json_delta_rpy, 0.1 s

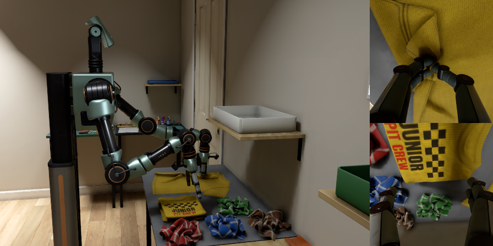R 465 -269 875, 17 1 -99, -1 100 1, 126, tips 0 -75 146, 12 74 147, -12 74 147. L 610 132 787, -1 10 -99, -27 -96 -10, 0, tips 0 8 145, 12 -3 146, -12 -3 146. Base. Camera 141 -1585 1413, 20 96 -18, 98 -21 1

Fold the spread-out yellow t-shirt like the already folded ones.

{"left": {"position": {"x": -0.9, "y": -3.0, "z": -0.4}, "rotation": {"roll": -0.7, "pitch": 0.0, "yaw": 0.0}, "thumb": {"thumb_x": 0.0, "thumb_y": 2.1, "thumb_z": 1.4}, "index": {"index_x": 0.0, "index_y": -1.8, "index_z": 1.1}, "middle": {"middle_x": 0.0, "middle_y": -2.1, "middle_z": 0.8}}}
